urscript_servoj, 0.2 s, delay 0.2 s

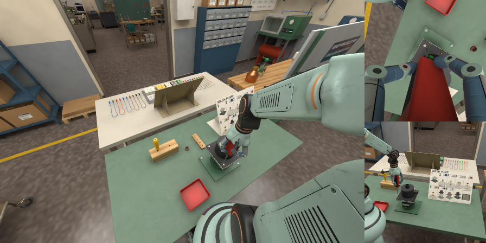R joints 25 -9 138 2 47 -37, 252 -120 303, 0 -1 -100, 98 18 0, 36, tips 0 -23 143, 27 8 145, -24 13 145. Torso joints 316. Base. Camera 44 185 790, 66 -22 -72, -31 -95 0
servoj([0.4446, -0.1553, 2.4021, 0.0365, 0.8169, -0.6519])
rq_move(190)
set_thumb([0.000, -0.023, 0.143])
set_index([0.027, 0.008, 0.145])
set_middle([-0.024, 0.013, 0.145])
set_torso([0.316])
set_base([0.000, 0.000, 0.0000])

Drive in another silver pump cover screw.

servoj([0.2821, -0.0070, 2.2174, 0.0194, 0.8531, -0.4783])
rq_move(217)
set_thumb([0.000, 0.010, 0.120])
set_index([-0.021, -0.012, 0.104])
set_middle([0.021, -0.013, 0.104])
